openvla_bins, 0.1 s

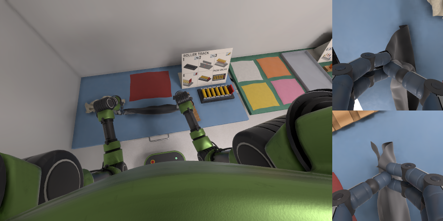R 93 -39 943, 0 41 91, 0 91 -41, 0, tips 0 -4 141, 12 6 144, -12 5 144. L -311 0 872, 0 41 91, 13 -91 40, 0, tips 0 3 141, 12 -5 144, -12 -5 143. Base. Head -9 66. Camera 1764, 0 -41 -91

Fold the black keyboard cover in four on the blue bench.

129 136 130 128 128 128 0 128 128 128 128 128 128 128 128 128 129 138 132 128 128 126 0 128 128 128 128 128 128 128 128 128 128 128 128 128 128
